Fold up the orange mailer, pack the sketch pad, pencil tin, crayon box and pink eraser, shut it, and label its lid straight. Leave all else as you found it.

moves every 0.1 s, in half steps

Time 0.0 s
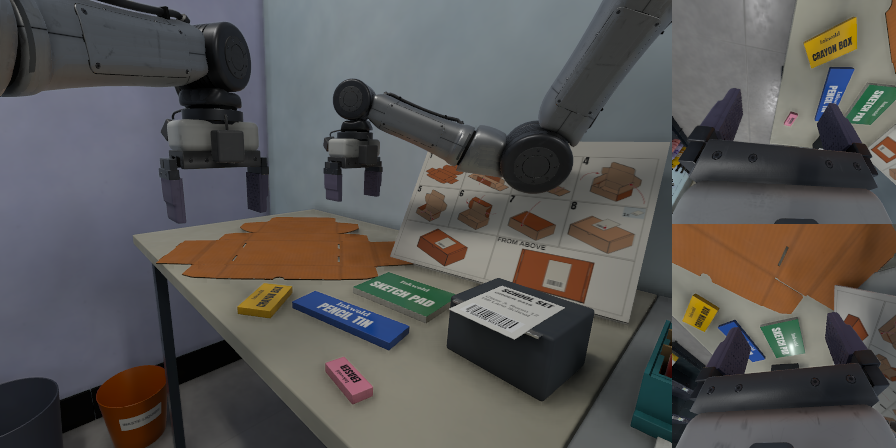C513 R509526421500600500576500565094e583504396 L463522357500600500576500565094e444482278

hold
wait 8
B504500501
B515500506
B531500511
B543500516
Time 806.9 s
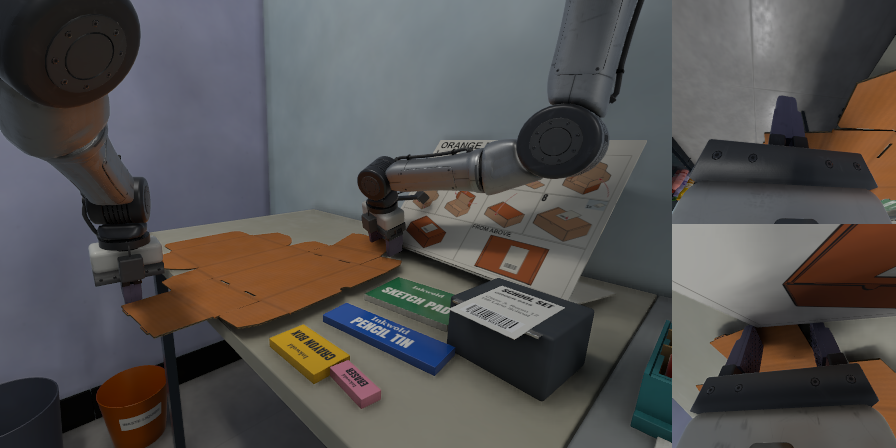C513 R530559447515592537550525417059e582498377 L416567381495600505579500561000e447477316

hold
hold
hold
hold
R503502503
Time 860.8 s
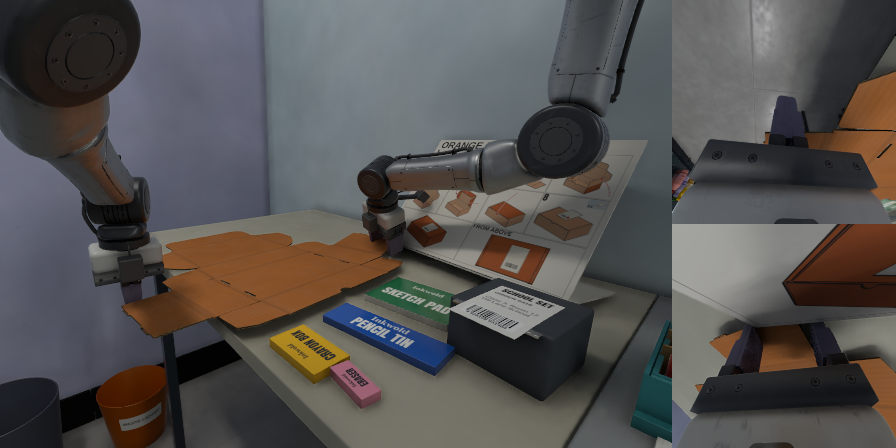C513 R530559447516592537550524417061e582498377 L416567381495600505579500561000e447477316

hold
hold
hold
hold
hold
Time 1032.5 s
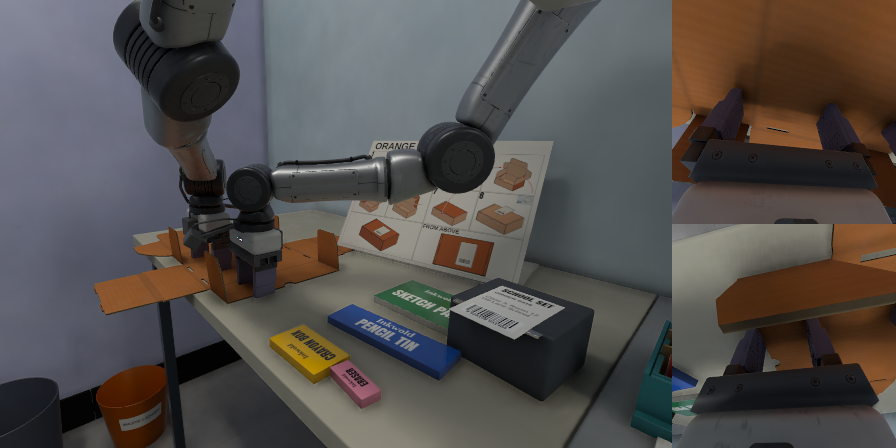C513 R464563393497600504435495576052e547504388 L433563423497600504570505429092e456477353

R489478513
R485464516
R483458521505500505507
R479456524
R481460523
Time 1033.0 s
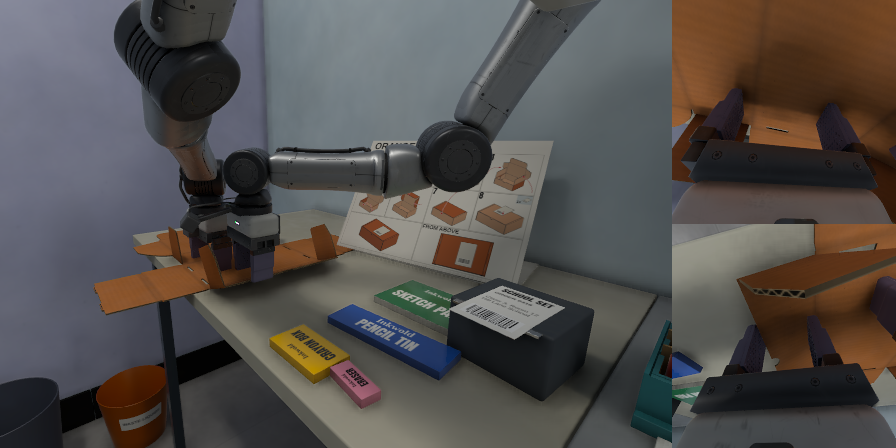C513 R463556395497600504435495576054e546503390 L433562423497600504570505429091e456477353

R503480505509500510500
R531508484514500513500
R545542482513500511500
R540556494510500506500
R514540515505500505500
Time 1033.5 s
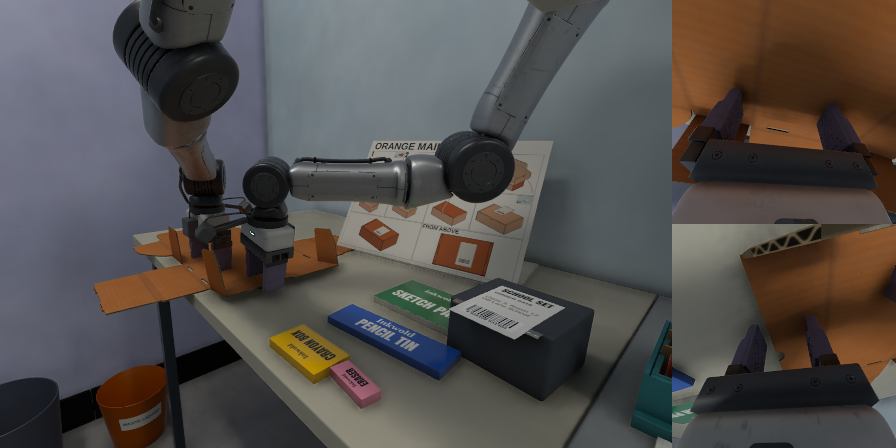C513 R469561395490599513436483575050e555507389 L433563424497600503570504429093e456478353

R494514524
R485482524498500499500
R488462517494500493500
R481452523492500494500
R481456530492500494460
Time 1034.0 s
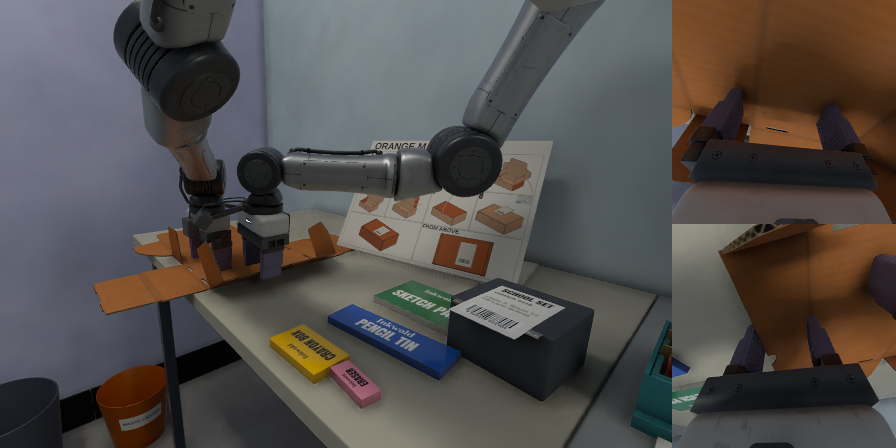C513 R466555399494600507435490576052e551505392 L433562423497600504570505429092e456477353

R495466545495500497460
R512478563498500499460
R533496572494500493460
R540508568489500488460
R541518558491500490466
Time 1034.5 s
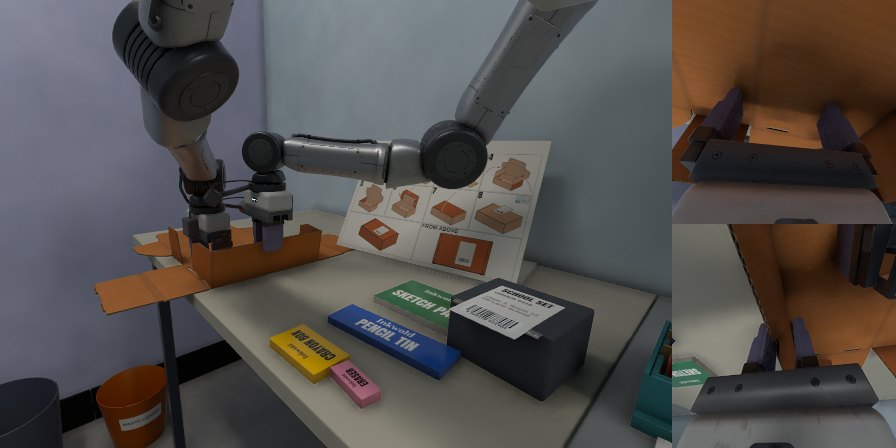C513 R467550411498600501435498576024e550503400 L433562424497600504571505429093e457477353

R542526543 L507528486503500503500
R519508512
hold
hold
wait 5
L506514490
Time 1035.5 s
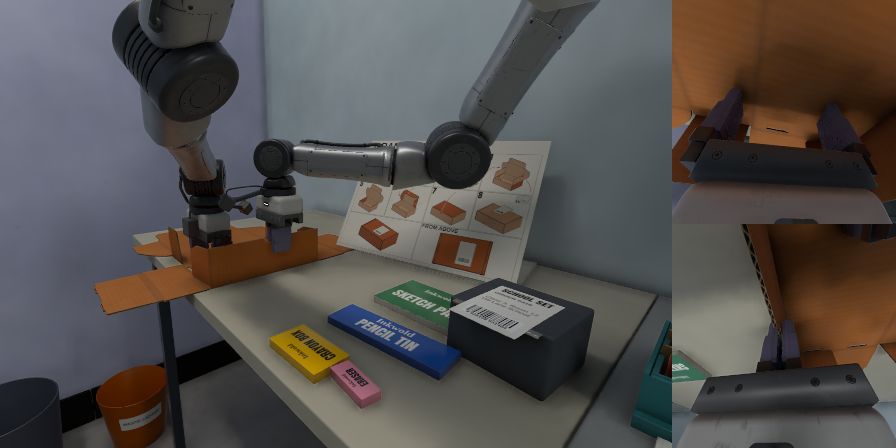C513 R472553416500600499435500576003e553503402 L433563424497600504570504429092e456478353

L505496495
L503458497e450494459
L500422500505500503460e432484449
L496420499502504501460
R500502500500502498500 L498444499500506500460
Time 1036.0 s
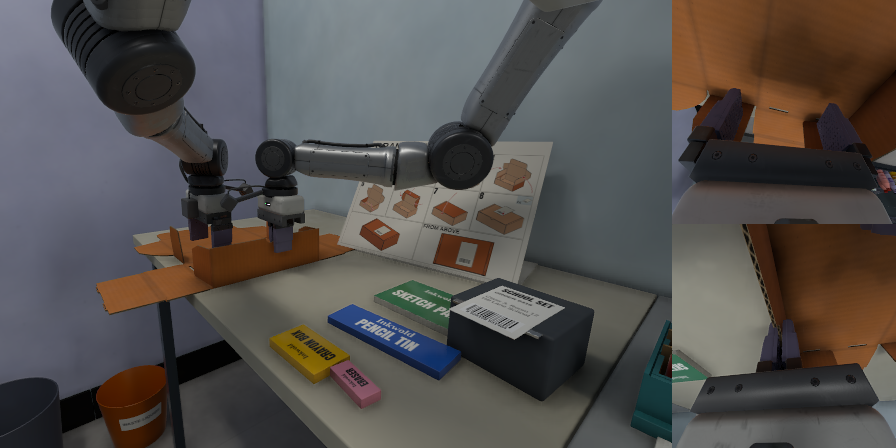C513 R472553416500600500435500576003e553504403 L434551423496600505570507429094e446476345

R502502510500504498500 L504462499500508498500
R503502520500506498500 L502464501500508498500
R503502528500508498500 L496464499500508500460
R503502528500506498500 L493466498500508500460
R505502528500506498500 L485474491498508499461
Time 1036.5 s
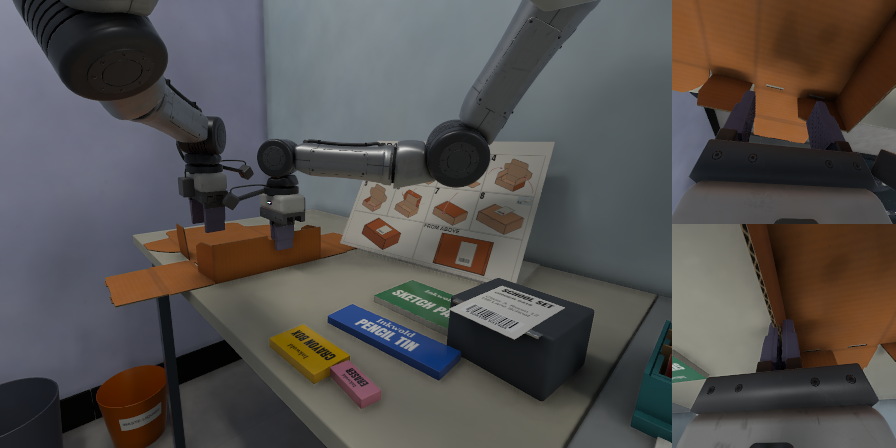C513 R473553421500600500438500579003e553503405 L433541422497600505565506424060e441473341

R504502526500506500500 L480482486498508499500
R503502528500508500500 L473488484498508499500
R502502526 L471496483500508500500
R502502526498506499500 L468500481500508500500
R502502526500506498500 L473500482500508498500
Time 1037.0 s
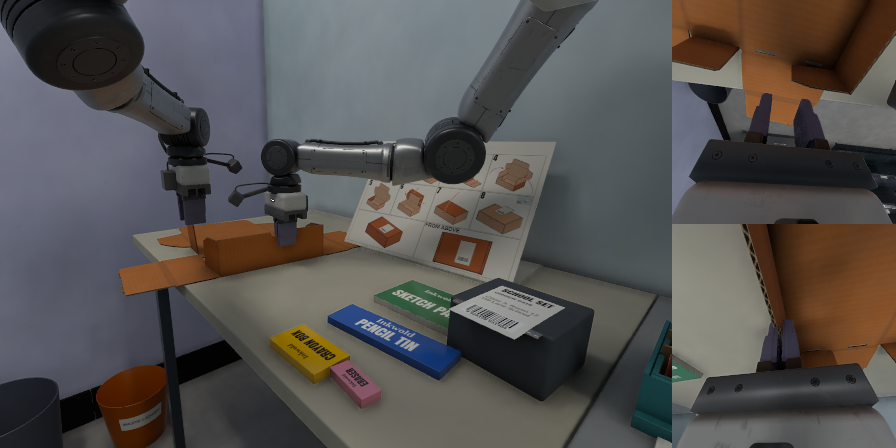C513 R473553428500600499443500582003e552501407 L427539418498600504559505419030e437471338

R503502528500508500500 L483500488
R503502528500508500500
R503502528
R504502526498506499500 L502506501
R507502519 L500526500
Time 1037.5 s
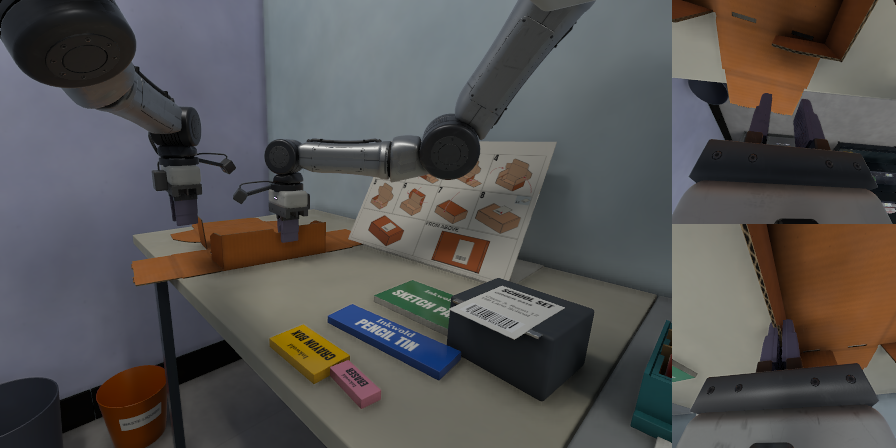C513 R474553435500600499447501585003e551500410 L424539417499600504558504418030e436471337

R510502514 L500550500
R510502508500500500500 L502566500
L502568500
L502566500
L502560500
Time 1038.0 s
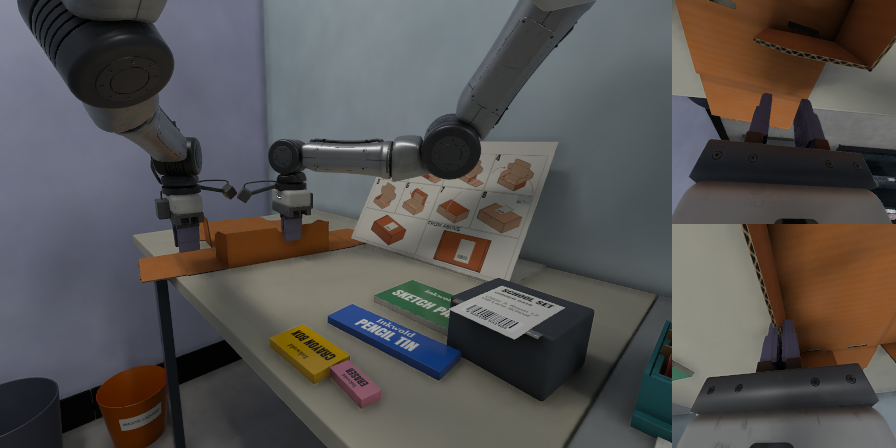C513 R475553437500600499448500586003e553500411 L424554417499600504558504418030e444475342

L502538500
L500514500
L498500500500500502500
hold
hold
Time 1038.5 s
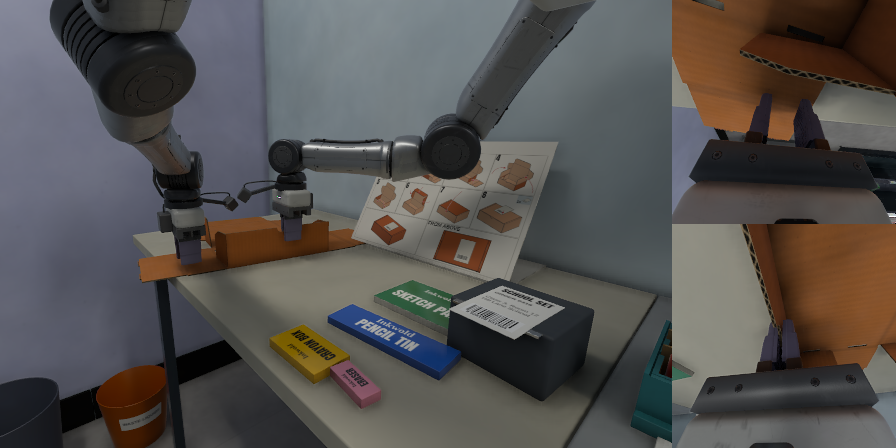C513 R475553437500600499448500586003e553500411 L425559417498600504557505418030e447477345

hold
L500514500
L502528500
R504502501 L508532498
R507502502 L511528495
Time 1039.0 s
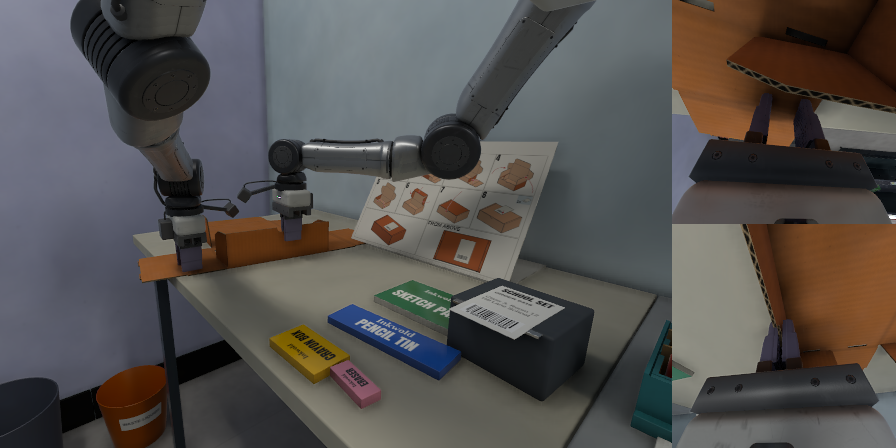C513 R475553437500600499448500586003e553500411 L425563417498600504557504418030e450478347

R511502503 L513526493
R516502506 L518532489
R521502509 L521534486
R526502512 L527534483
R533502510500496500500 L532534471501496498500
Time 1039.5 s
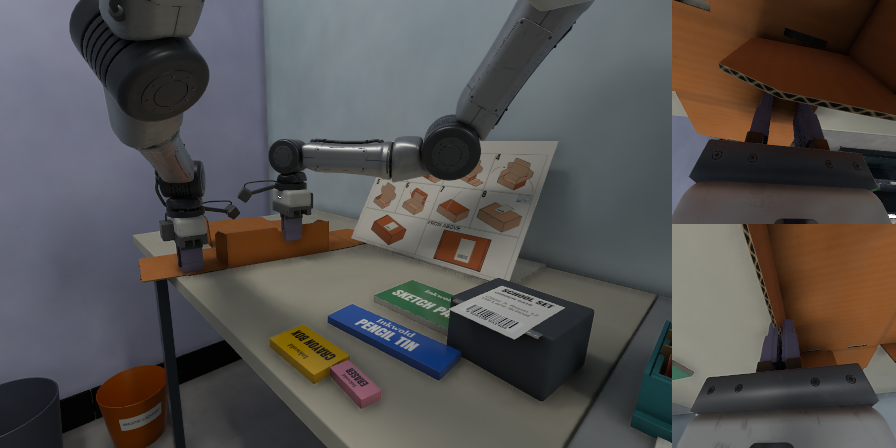C513 R475553437500600499448501585003e554500411 L425563417497600504557505418028e450478347

R541502506500494500500e526512498 L540534461500494498500e480522453
R546502501501490498500 L546536451498492499500
R544504503501488498500 L545536450496492499500
R541504506501486498500 L544536452496492499500
R539504509504486499500 L544536454496492499500
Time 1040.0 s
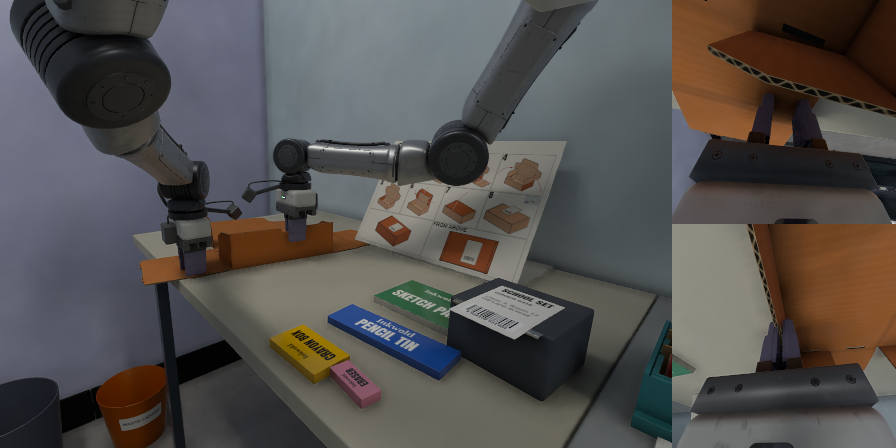C513 R478552434500600497445502584003e558503410 L429563412497600506563506422026e444481337

R539504509504484499500 L546536451496492499500
R540504511503484497500 L547536451495492497500
R538504511503484497500 L547536451493492498500
R538504513503484497500 L549536450493494498500
R540502511504484499500 L550536452493494498500
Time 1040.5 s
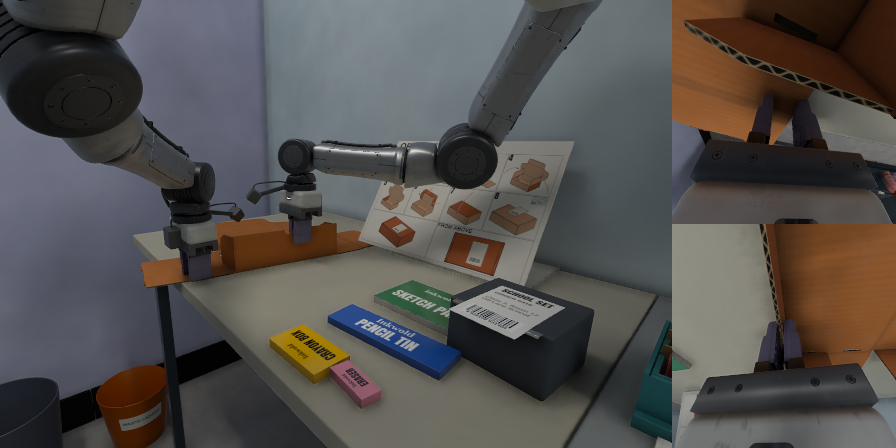C513 R481552431499600497439502579006e561504409 L433563405497600506569507428027e442483328

R536502512506486499500 L548534455495494497500
R532502511503488497500 L541534465
R515504500500500498500 L515506500500500498500
hold
hold
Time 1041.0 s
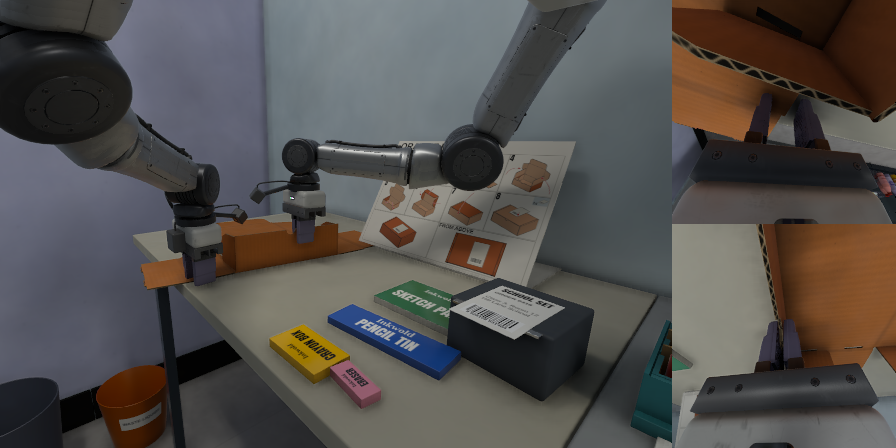C513 R482552431498600498441501580005e562505409 L436563402497600506571507430030e441484325

hold
hold
L511506501
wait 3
L507494504
L502484510
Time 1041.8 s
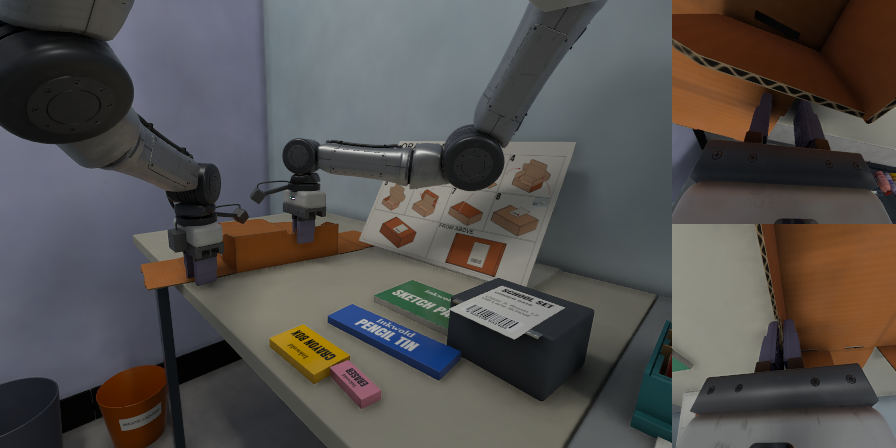C513 R482552431498600498441500580005e562505409 L436562403497600506570506429030e441484325

L486480528
L472486546500502500500
L468496560498516499500
L469506559496528499500
R511506503500500494500 L481514540496522499500
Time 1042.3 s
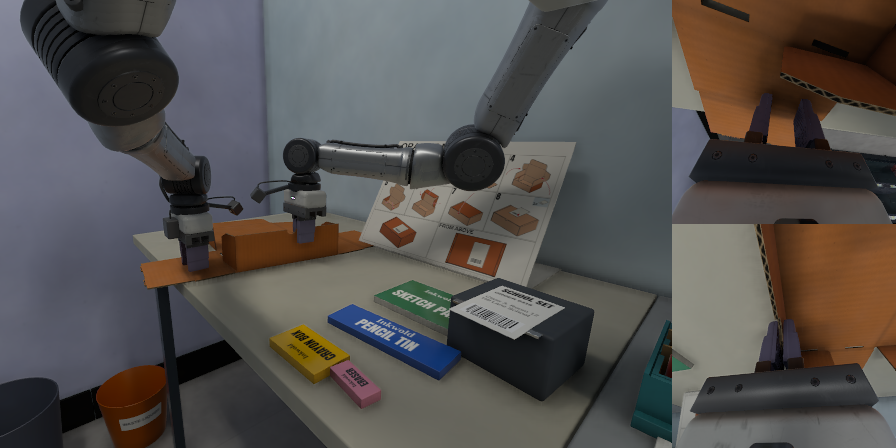C513 R483552431498600498441501581004e562505409 L429561414498600504561504421030e445480339

R512508505502506493500 L498518515498510500500
R516508506 L508520498
R521506509 L511522495
R526506512 L514522497
R531506517 L517528494
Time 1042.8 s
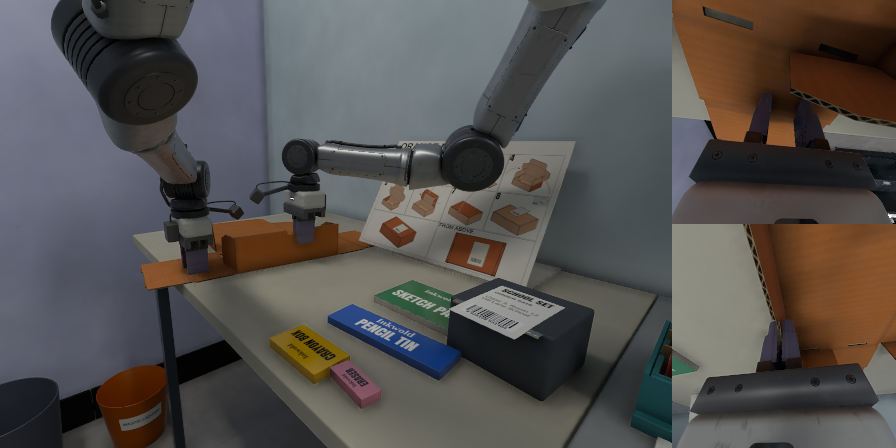C513 R483552431499600499445501583003e562505408 L428563415498600503560503420030e449479344

L517530494
hold
hold
hold
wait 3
R535506518 L520530489
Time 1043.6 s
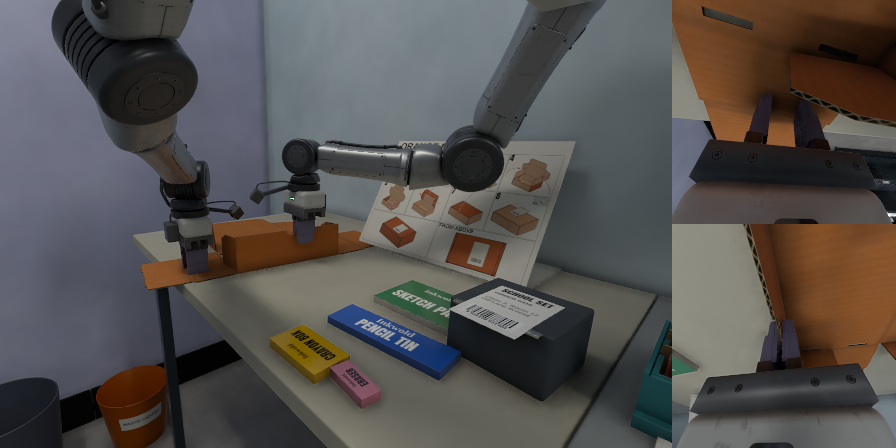C513 R483552431499600498445501583003e563505408 L428563415499600503560503420030e449479344

R538506521 L523528486
R540506521 L526530481
R541506523 L527530477
R541506523502496493500
hold
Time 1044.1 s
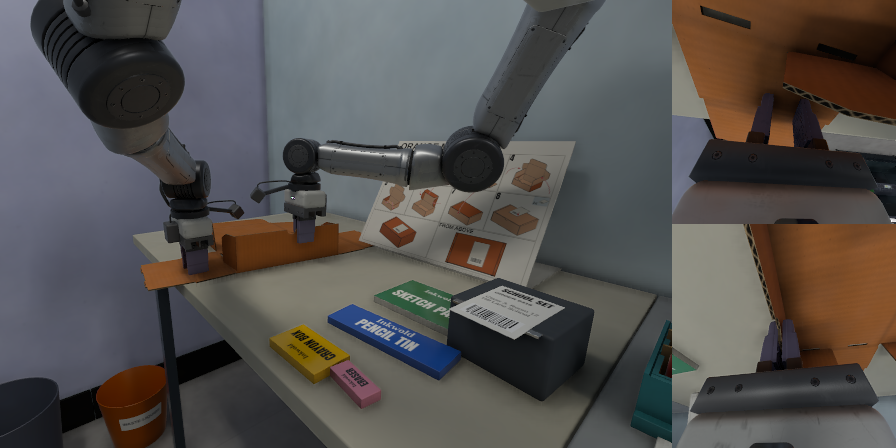C513 R483552431499600497444502583003e563505408 L429563414498600505560505420027e447481340

hold
hold
L528532479
R541508525 L531534474
L532536471
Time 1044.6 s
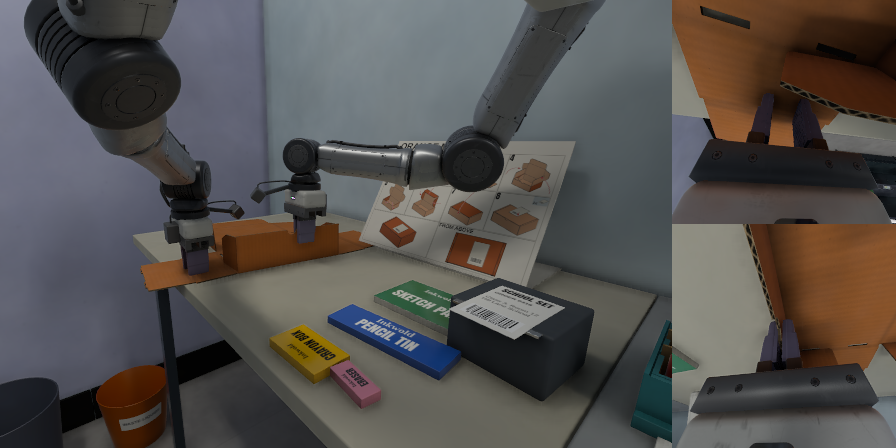C513 R483552431499600497444502583003e564505408 L429563413498600506560506420027e446481339

L533538469
R542508527 L533538469
hold
hold
hold
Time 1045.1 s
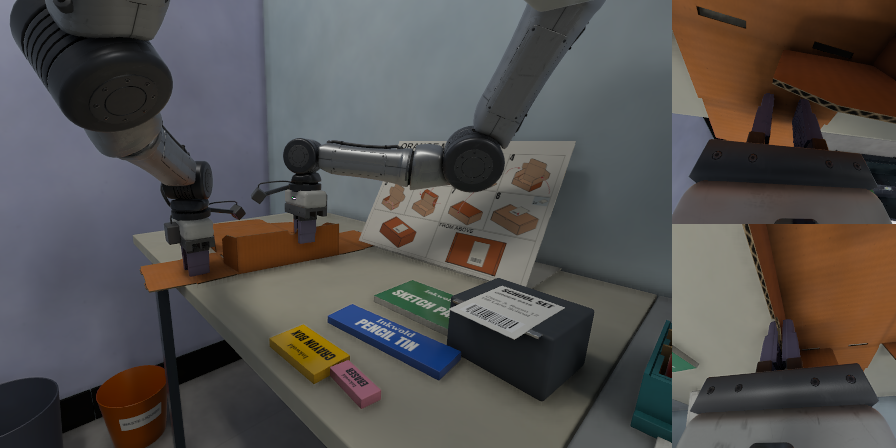C513 R483552431499600497443502582003e564505408 L430563412498600506560506420026e446482337

hold
R541506523505496497500 L530536472494498500500
R544506518505492497500 L531536467494494500500
R545508515505492495500 L534538465494494500500
R545508515503490495500 L536538464494496500500
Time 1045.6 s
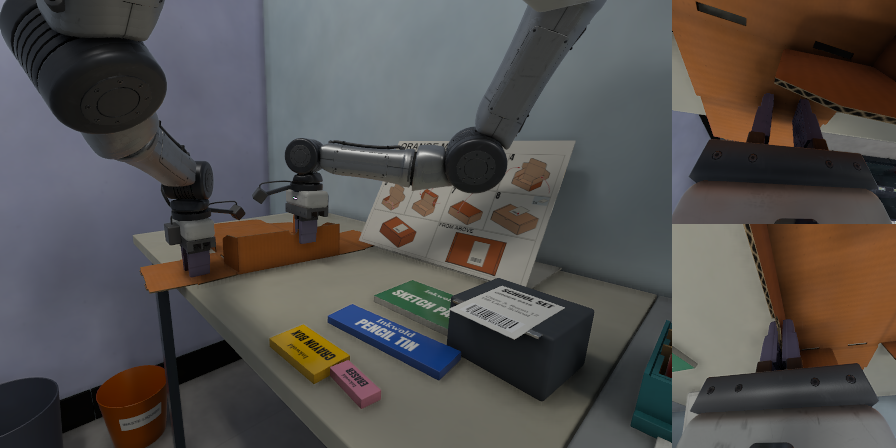C513 R484552430499600498442501582003e565506408 L431563411498600506563506422026e445482335

R545508515 L536538462494496500500
R545508515503490495500 L536538462
R543508516505490495500 L536538464493498498500
R543508516505490495500 L536538464493498498500
hold
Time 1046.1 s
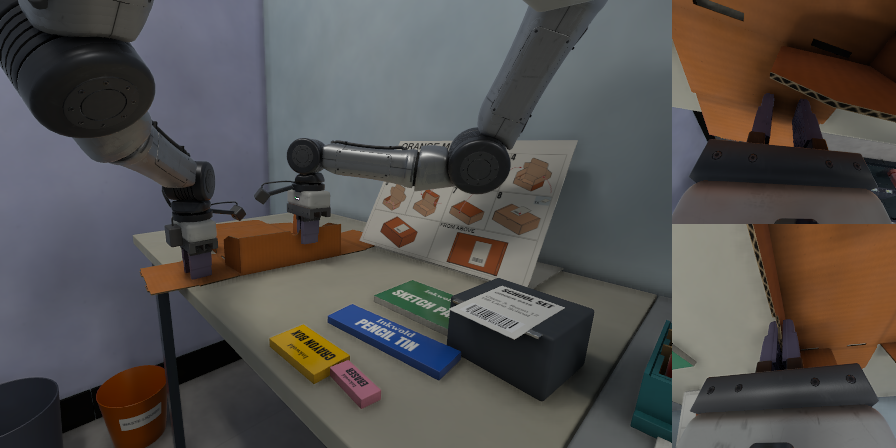C513 R485552429499600497440501580003e567506408 L432563409498600506565506424026e443483331

hold
hold
hold
hold
hold
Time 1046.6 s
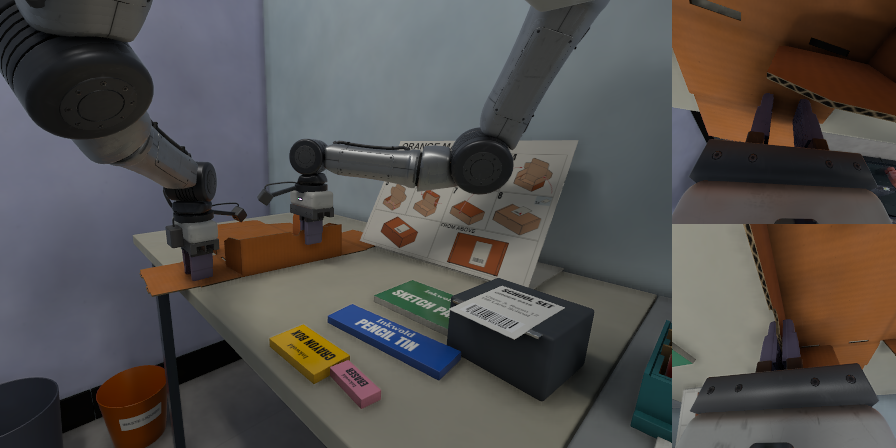C513 R487552430500600498440502580003e567506408 L433563407498600505566505425028e443483331

hold
hold
L524536482
hold
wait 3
R533504515 L535536483
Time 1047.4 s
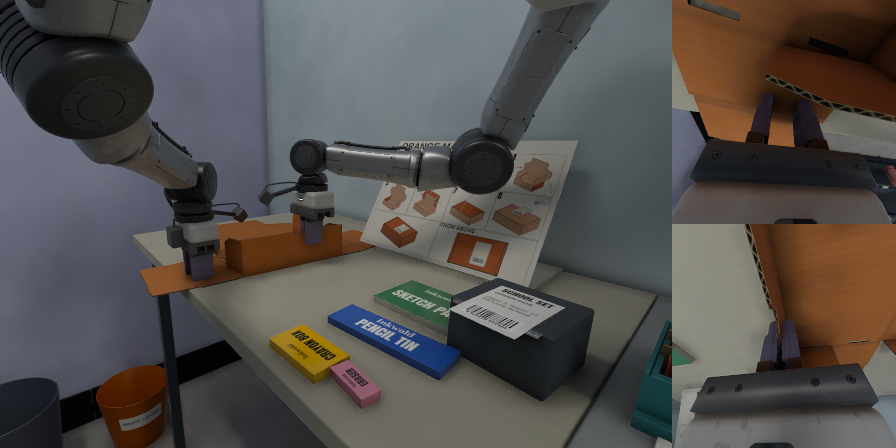C513 R487552430500600498440502580003e567506408 L434563407498600504566504425028e443483331

R537504517501496498500 L545536481
R539504517 L548536480500498498500
R541506515503494497500 L550536477
R541506515503492497500 L551536475497496497500
R540504513503490495500 L549536475497496497500
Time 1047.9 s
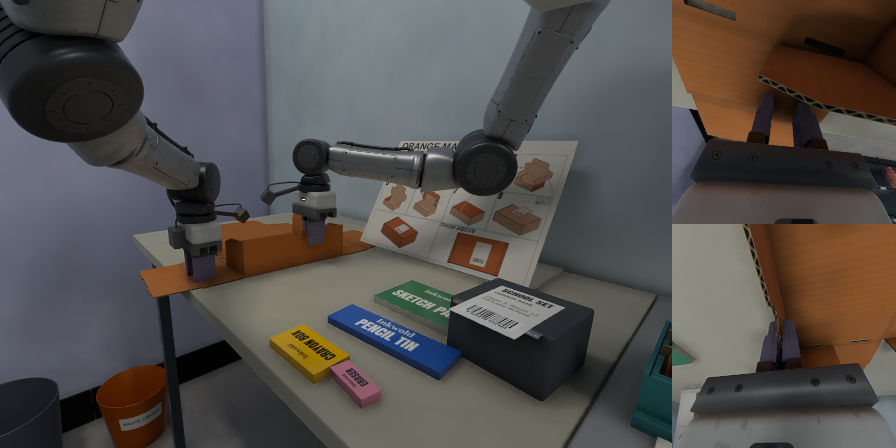C513 R488552429499600498439501579003e570507408 L435563405497600504567505426026e443484328

R538506513503490495500 L549536475497496497500e504512484
R538506511503490495500 L548536476499496496500e504512484
R536504512503490495500 L549536475499496496500e506512484
R535504510503488495500 L549536475499496496500
hold
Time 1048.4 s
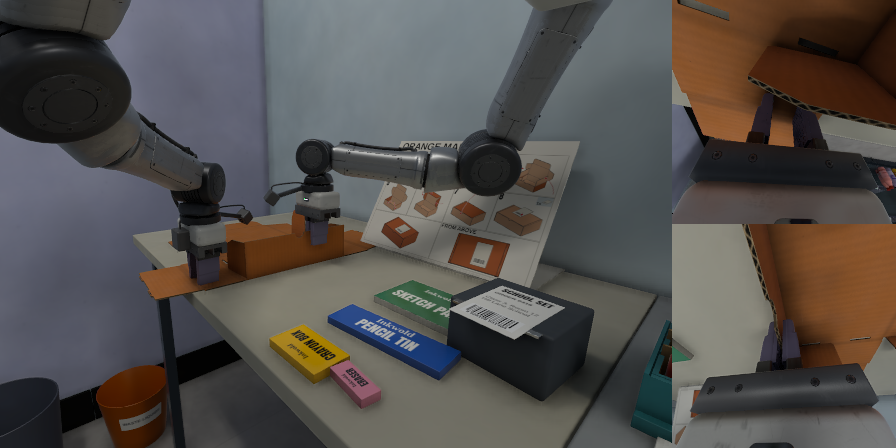C513 R490553429500600498437501578003e571507408 L438563402496600504569505428027e441484325

R530504511 L540536486499498496500
hold
hold
hold
hold
hold
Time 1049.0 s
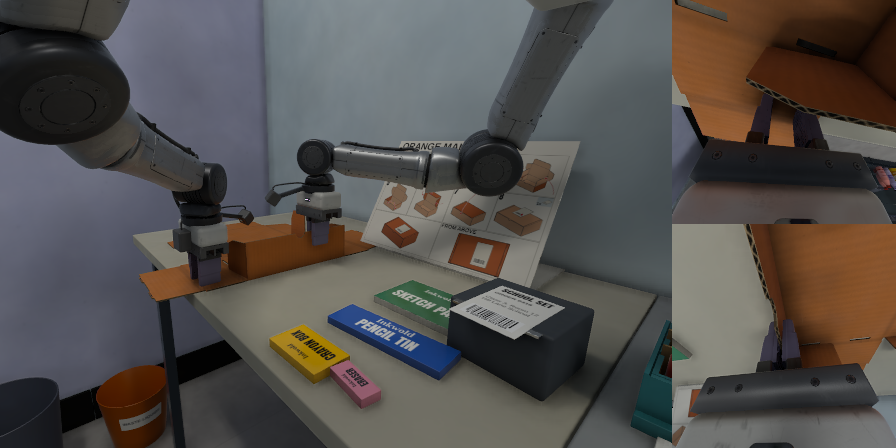C513 R491553429500600498436501577003e571507408 L439563401496600503569505428028e441484325

hold
hold
hold
hold
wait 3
R529504515501496498500 L535532491501502498500
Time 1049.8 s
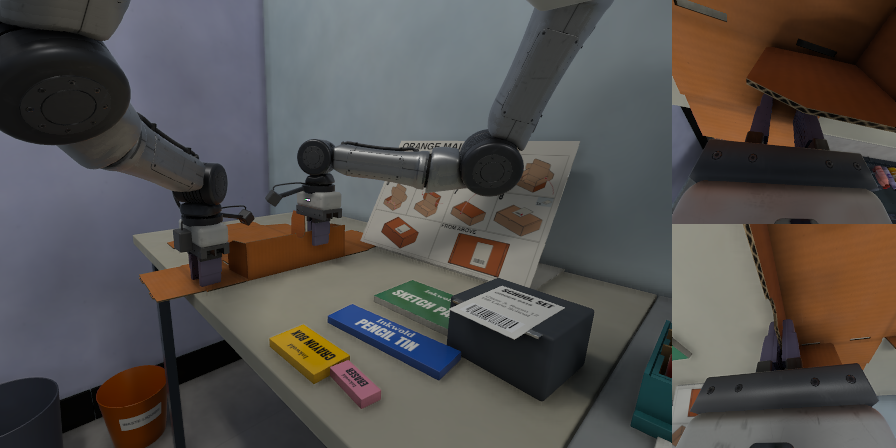C513 R491553429500600498436501577003e571507409 L439563401497600503570504428028e441484325

R531504517501498498500 L536528489
R531504517 L538528488
R531504517 L538528488
R531504517503498495500 L536528489
R531504517 L536528489499498496500
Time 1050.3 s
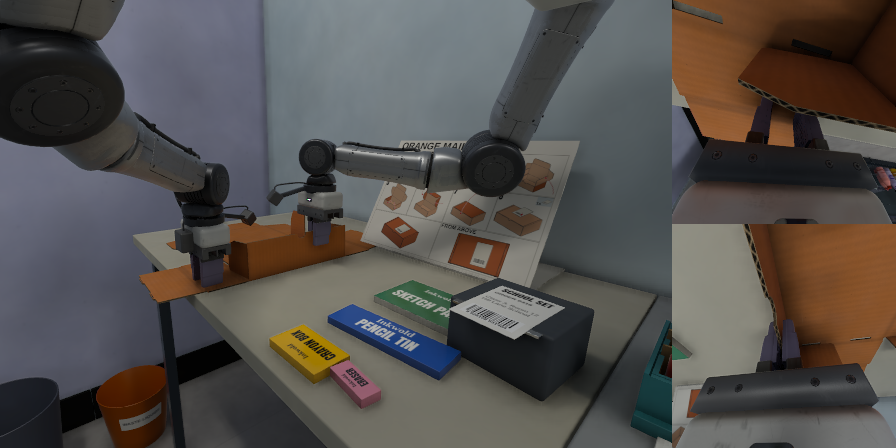C513 R491553429499600497436501577003e572507409 L440563400497600504569505428028e441485324

R533504515503496495500 L538528486
L538528486500498498500
R533504515503496495500 L536528487500498498500
L536528487
R533504515503496495500 L536528487500498498500
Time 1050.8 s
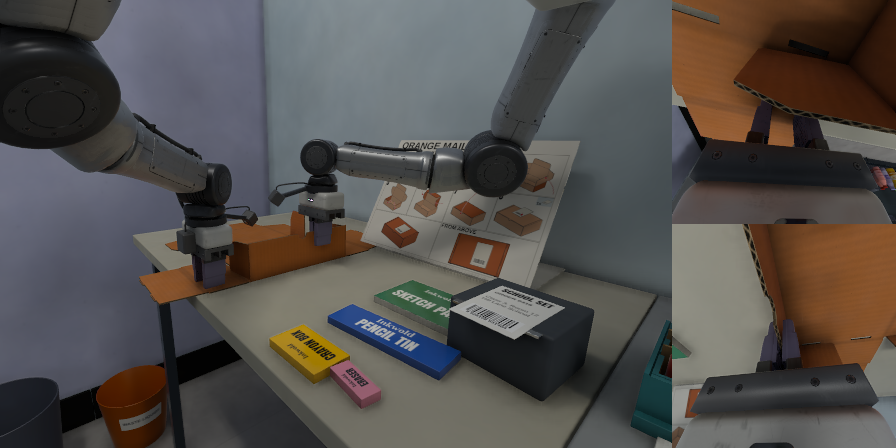C513 R492553428499600498435501576003e573507408 L442563398497600503570505429028e441485322

L534528487500498498500
R533504515502496493500 L534528487500496498500
R533504515502494493500 L534528489
L534528489
R533504515 L536528489500498498500
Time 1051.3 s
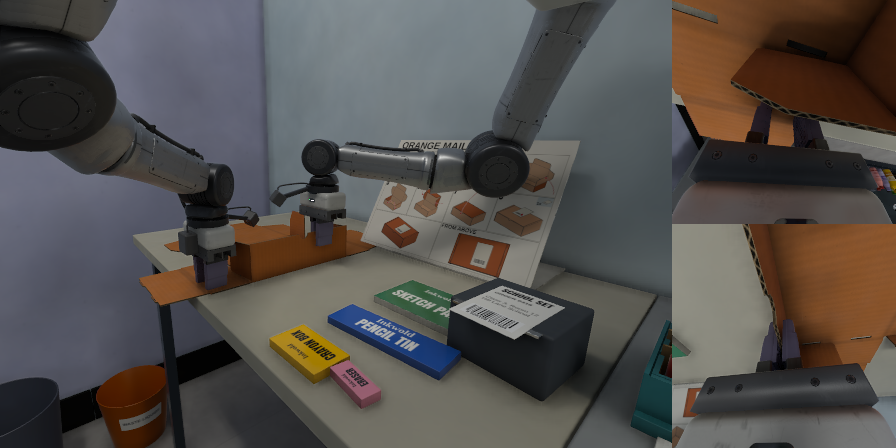C513 R493553428499600498434501575003e574507409 L443563397496600503572505430028e441486321

R533504515503494495500 L536528487
L536528487499498496500
R533504515 L534528489499498496500
R531504515502494493500 L534528489500498498500
R531504515
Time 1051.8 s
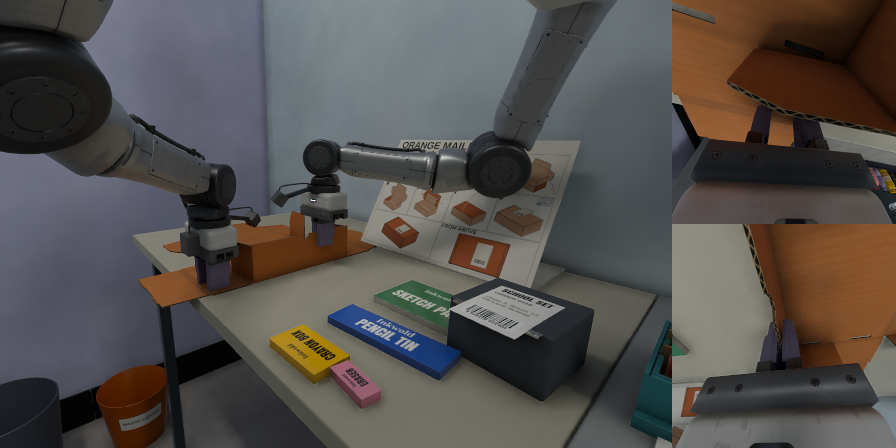C513 R493553427499600498433501574003e575507409 L444563396497600503573504432028e441486319

hold
hold
R527504516501496496500
hold
hold
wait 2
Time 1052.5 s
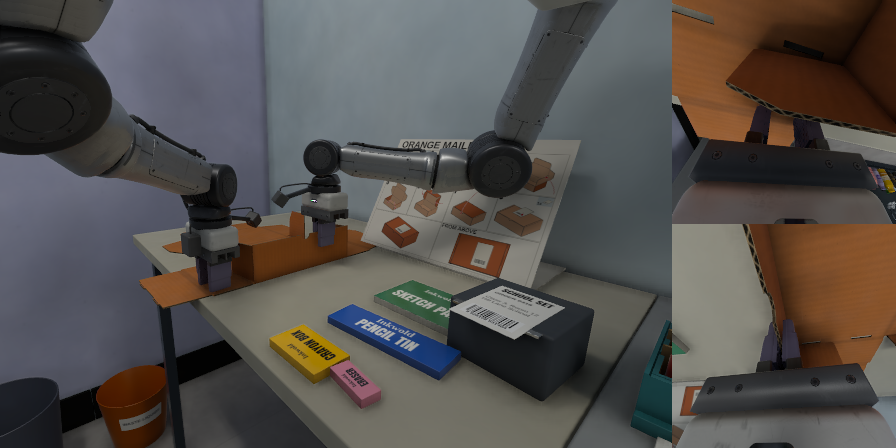C513 R494553427500600498432501573003e575507409 L445563395497600502573504432029e441486319

hold
hold
hold
hold
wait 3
R517502510 L515516500
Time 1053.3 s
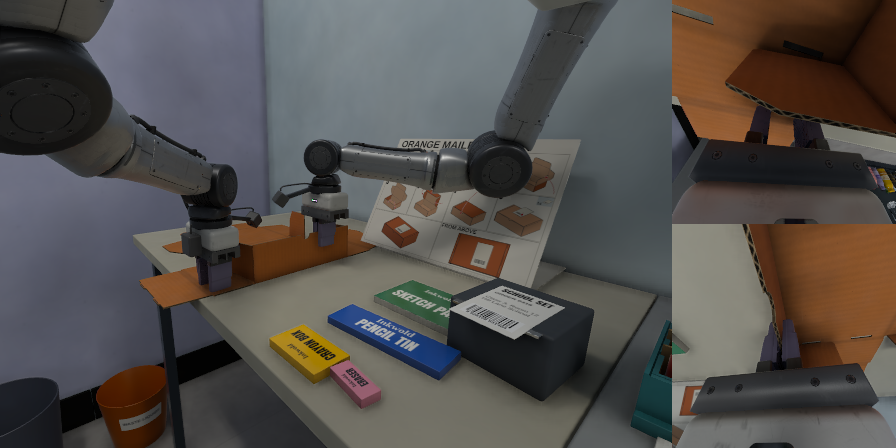C513 R494553428499600498432501573003e575507409 L445563395497600502573504432029e441486319

R511502503 L509506502502502500500
R506502500 L507494502
R502502501 L503484505
R494502510 L481484521
R486502518 L456494540
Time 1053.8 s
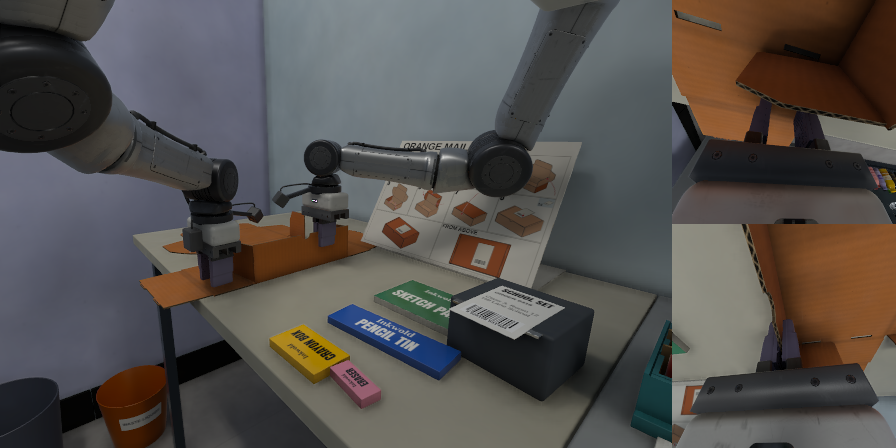C513 R494553428500600498432502573003e573507409 L445561397498600503572504431030e439485320

R480502526 L445498553
R480502526 L444498555
R482502525 L444500549
R481502523 L446500549
R479502524 L445500551
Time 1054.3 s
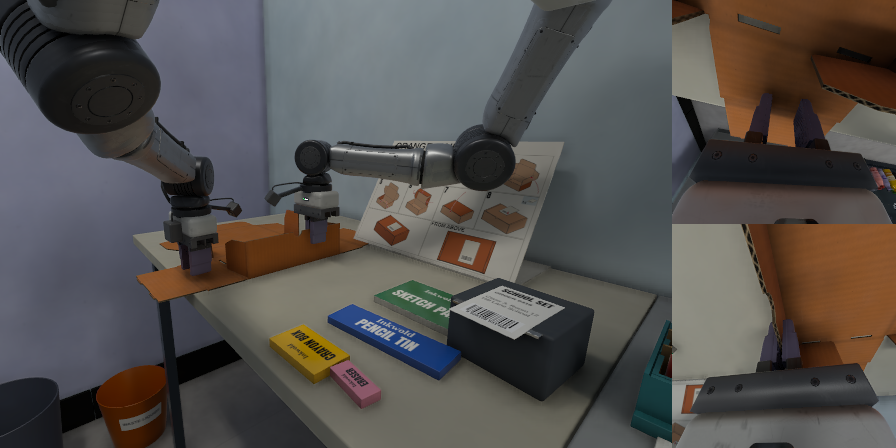C513 R489553434501600498432502573003e567504412 L430561409498600503572504431030e443481335

R481502523 L449502550
R492502518 L467508531
R503502514 L488514511
R513502509 L501522496
R516502513 L505524497
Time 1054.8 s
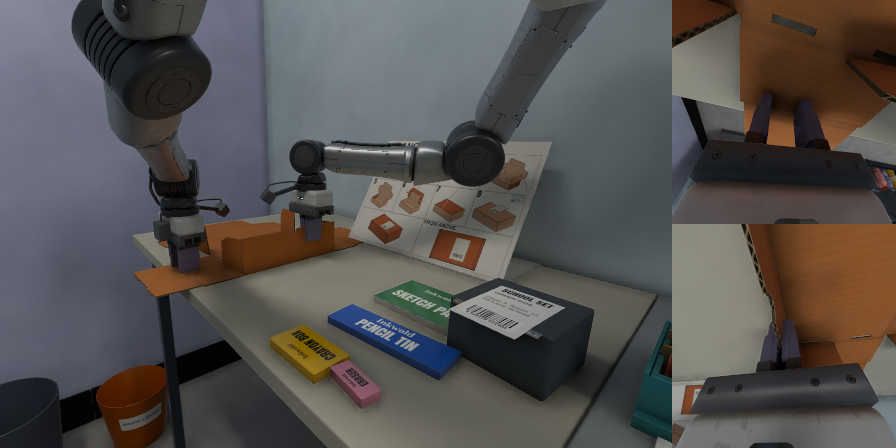C513 R486553437500600499432501573003e565503414 L423563416498600503572504431030e451477348

R518502514 L508522500
R521502517 L512526497
L514528497
hold
hold
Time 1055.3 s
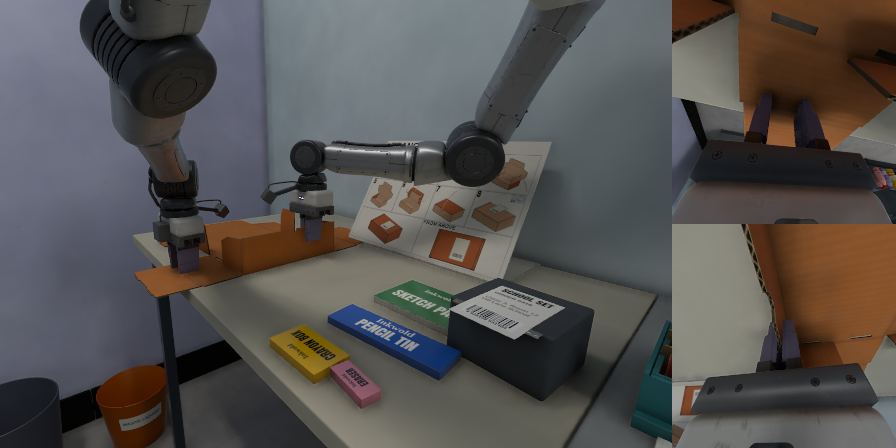C513 R486553437500600498432501574003e565503414 L423563416498600502572503431030e452477349

L514528497
hold
hold
hold
R529500517 L529528493
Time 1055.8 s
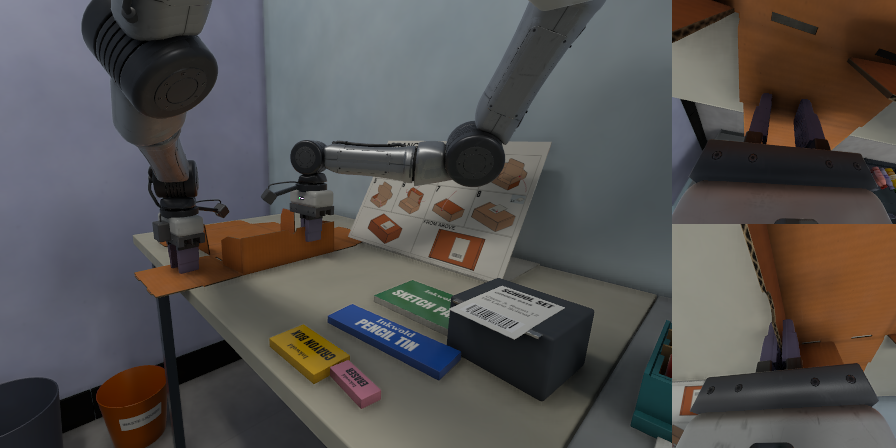C513 R486553438500600498432501574003e566503414 L422563416499600502572503431030e452477350

R534500520 L542528487502498501500
R534500522 L544528487
R534500520 L544528487500496500500
R534500520503494495500 L539528490
R533500518 L537528491
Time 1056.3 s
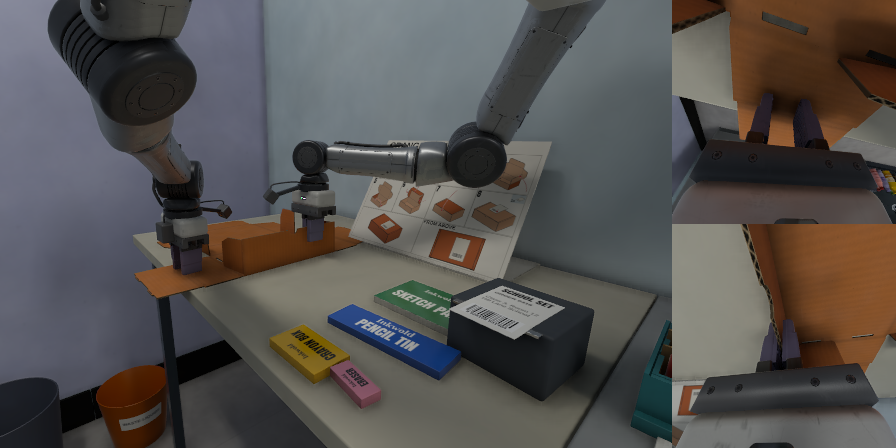C513 R487553438499600497432501573003e567503414 L425563414497600503574504433029e449480343

R533500518503494495500 L535528491500498498500
R533500516503494495500 L534528489500496498500
R533500516503492495500 L534528489
L532528490502498500500
R531500515 L533528492502496500500
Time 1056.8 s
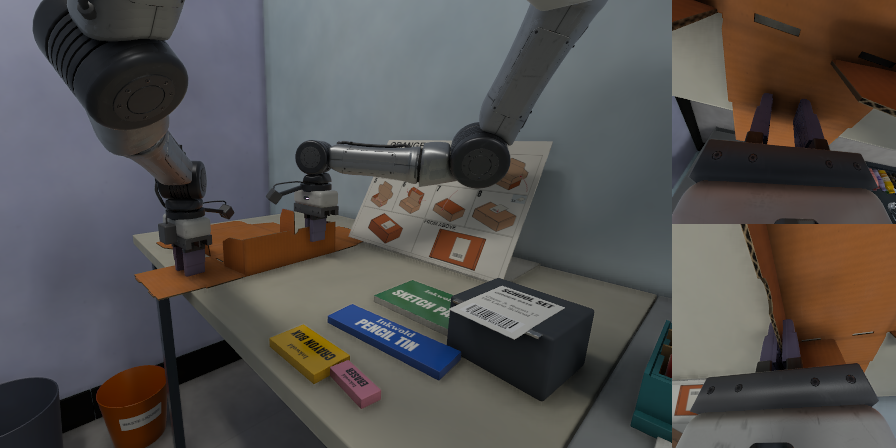C513 R489553438499600498431501572003e569504414 L427563412498600503575503434029e447481340

R531500515503492495500 L531528492
R530500513503492495500 L532528490500496500500
R516502504500500498500 L514504505500500500500
L512504507502500500500
hold
